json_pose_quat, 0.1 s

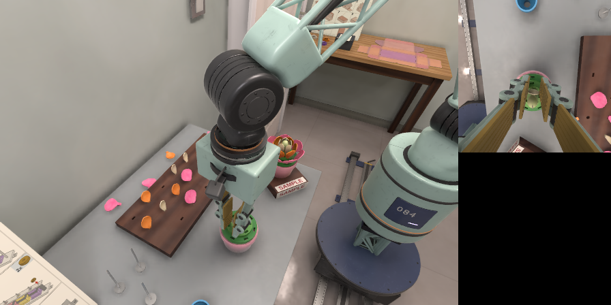R 625 -473 127, -1 -1 -100, -14 -99 1, 21. Camera 907 -343 636, -65 -33 -68, -48 88 3
{"arm": {"position": [0.625, -0.473, 0.127], "rotation": [0.005, 0.998, -0.070, -0.004], "gripper": 0.021}}

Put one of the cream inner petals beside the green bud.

{"arm": {"gripper": 0.027}}
